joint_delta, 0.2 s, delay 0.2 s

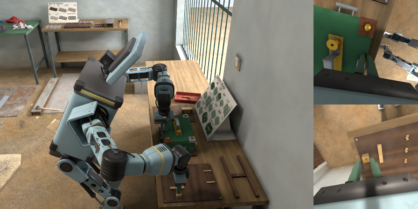R joints 136 70 -122 104 -87 75 -151, 469 -419 69, 0 1 -100, -5 100 1, 28. L joints 121 10 -94 103 -87 86 5, 415 -25 119, 1 1 -100, -100 -5 -1, 8. Torso joints 400. Base. Camera 352 -1317 1089, 1 85 -52, 100 -2 0

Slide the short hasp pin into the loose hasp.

R482491496493491486504500 L500502500501500500505514 B500500500
